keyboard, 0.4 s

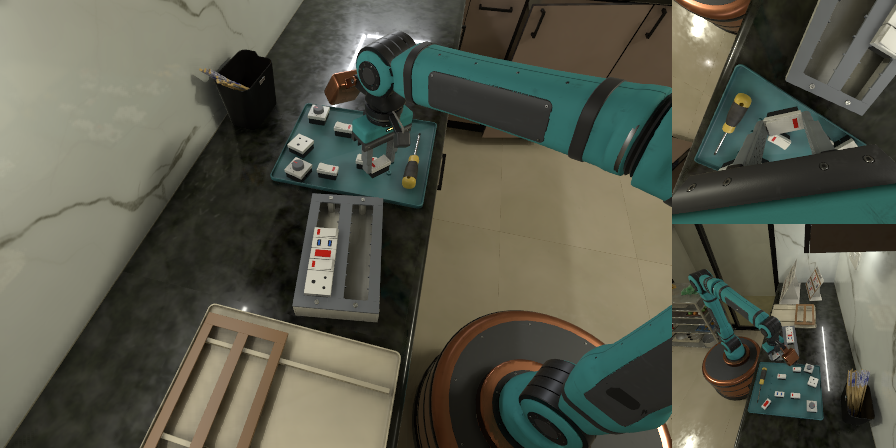R 76 573 559, 0 100 0, -86 0 -52, 49. Base. Camera 692, -2 82 57, 100 3 0

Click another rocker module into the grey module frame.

> a42 r1 s44 e16 x10
